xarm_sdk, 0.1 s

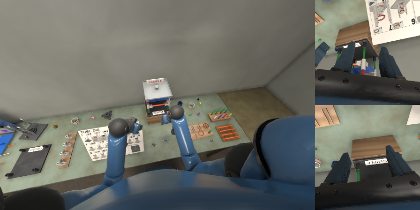R 425 -146 243, 28 6 -96, -8 100 3, 73. L 400 61 310, 42 -21 -88, 53 84 6, 50. Base. Camera 103 -14 902, 58 -11 -81, -19 -98 0
right.set_servo_cartesian([424.6, -146.1, 242.5, 178.0, 16.6, -175.7])
right.set_gripper_position(656)
left.set_servo_cartesian([400.0, 60.8, 309.9, 176.3, 27.8, 146.0])
left.set_gripper_position(454)
base.move(0.0, 0.0, 0.0)

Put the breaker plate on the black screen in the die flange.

right.set_servo_cartesian([424.5, -146.1, 242.6, 178.0, 16.6, -175.7])
left.set_servo_cartesian([399.7, 61.0, 309.8, 176.3, 27.8, 146.0])
base.move(18.2, -50.5, 0.0)
